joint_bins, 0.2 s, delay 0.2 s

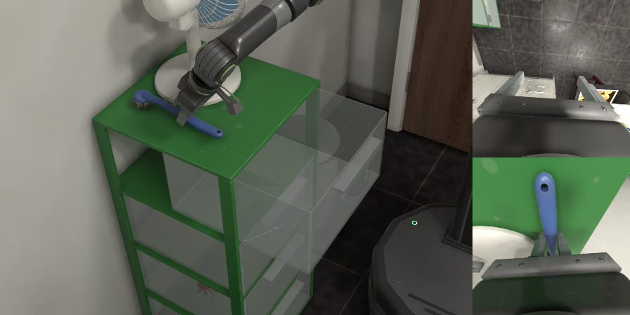R joints 11 35 67 7 -78 85, 446 -592 903, 0 -47 -88, 100 0 0, 22. L joints 45 10 62 11 -106 7, 641 235 1049, 0 0 -100, 0 100 0, 110. Torso joints 924. Camera 1346 202 1884, -59 -43 -68, -55 83 -5

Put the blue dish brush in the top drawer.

118 131 158 131 111 128 0 127 128 130 128 127 128 255 128
